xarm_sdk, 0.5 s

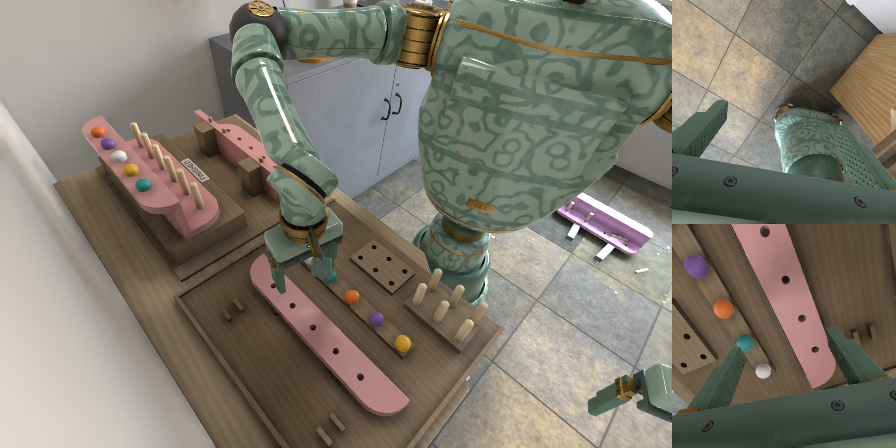R 497 -254 135, 0 -1 -100, 84 -54 0, 84. L 498 278 111, 0 0 -100, 0 -100 0, 110. Base. Camera 797 -83 638, -63 -25 -74, -42 91 5
right.set_servo_cartesian([496.6, -253.9, 134.8, 180.0, 0.4, 57.1])
right.set_gripper_position(652)
left.set_servo_cartesian([498.0, 278.2, 111.1, -180.0, 0.1, 0.0])
left.set_gripper_position(850)
base.move(0.0, 0.0, 0.0)

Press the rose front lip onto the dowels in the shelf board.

right.set_servo_cartesian([533.5, -218.5, 82.4, 179.8, -0.2, 68.5])
left.set_servo_cartesian([497.8, 277.9, 111.2, -180.0, 0.1, 0.0])
